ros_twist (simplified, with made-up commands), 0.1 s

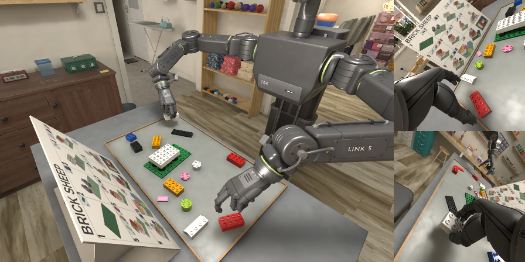R 462 -295 68, 0 -1 -100, 25 97 -1, 27, tips 13 19 104, 20 58 105, 5 58 105, -8 33 51, -17 33 46. L 602 214 106, 0 0 -100, -91 41 0, 76, tips 13 5 105, 20 -84 105, 6 -84 105, -8 -34 55, -18 -32 50. Base. Camera 864 376 535, -52 -62 -59, -77 63 1

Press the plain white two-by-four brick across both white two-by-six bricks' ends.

right_twist: {linear: {x: 0.114, y: 0.127, z: 0.015}, angular: {x: -0.01, y: 0.02, z: -0.72}}
right_gripper: {position: 0.012}
right_thumb: {thumb_x: 0.000, thumb_y: 0.000, thumb_z: 0.000}
right_index: {index_x: 0.000, index_y: 0.000, index_z: 0.000}
right_middle: {middle_x: 0.000, middle_y: 0.000, middle_z: 0.000}
right_ring: {ring_x: 0.001, ring_y: -0.001, ring_z: -0.017}
right_little: {little_x: 0.000, little_y: 0.000, little_z: -0.010}
left_twist: {linear: {x: 0.000, y: 0.000, z: 0.000}, angular: {x: 0.00, y: 0.00, z: 0.00}}
left_gripper: {position: 0.076}
left_thumb: {thumb_x: 0.000, thumb_y: 0.000, thumb_z: 0.000}
left_index: {index_x: 0.000, index_y: 0.000, index_z: 0.000}
left_middle: {middle_x: 0.000, middle_y: 0.000, middle_z: 0.000}
left_ring: {ring_x: 0.000, ring_y: 0.000, ring_z: 0.000}
left_little: {little_x: 0.000, little_y: 0.000, little_z: 0.000}
cmd_vel: {linear: {x: 0.000, y: 0.000}, angular: {z: 0.00}}
